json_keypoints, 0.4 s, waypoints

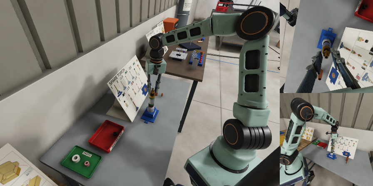R 491 83 215, 0 0 -100, 31 95 0, 29. Base. Camera -54 491 721, 68 -40 -62, -49 -87 3
{"arm": {"points": [490.5, 83.3, 335.1, 483.0, 60.0, 215.0, 498.3, 106.6, 215.1]}, "base": [0.0, 0.0, 0.000]}

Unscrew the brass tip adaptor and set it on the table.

{"arm": {"points": [490.2, 83.7, 335.4, 467.3, 75.3, 215.4, 513.4, 92.1, 215.4]}, "base": [0.1, 0.1, 0.000]}
